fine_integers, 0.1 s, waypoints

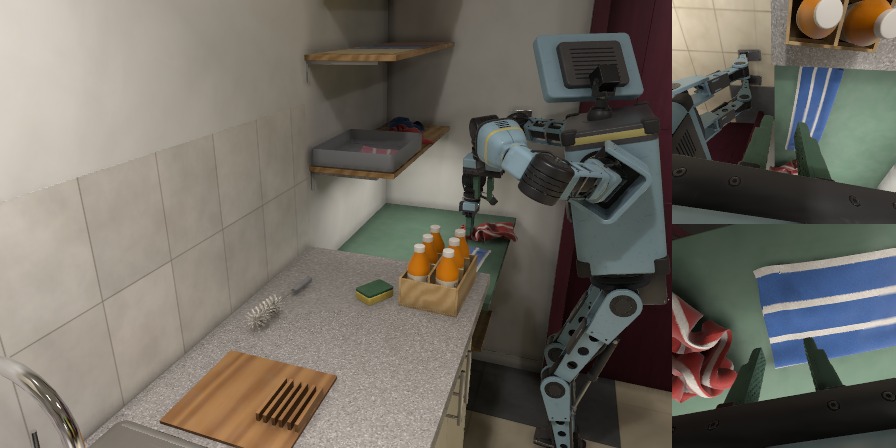R 436 -144 877, 0 11 -99, 0 99 11, 44. L 330 275 1164, -2 -18 -98, 99 -17 1, 26. Base. Camera 99 1811 1659, 39 -85 -36, -91 -41 -2
43610,-14403,87713,69,-31365,-1755,4412,33022,27535,116376,23049,19456,-2009,2562,0,0,0

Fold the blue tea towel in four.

42587,-14530,86538,148,-31344,-1746,4412,33017,27522,116337,23051,19458,-2009,2562,83,-4,0
